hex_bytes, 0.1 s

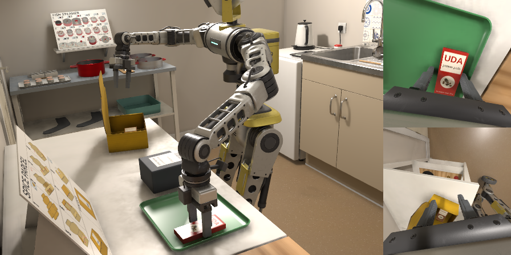R -344 411 1739, -10 96 -26, 71 25 66, 51. L -15 564 836, 0 100 1, 46 0 -89, 63. Base. Camera 1434, -2 34 94, 100 6 0

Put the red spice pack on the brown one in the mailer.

8008008008008008008947FF7FF8048008008006E2800800800
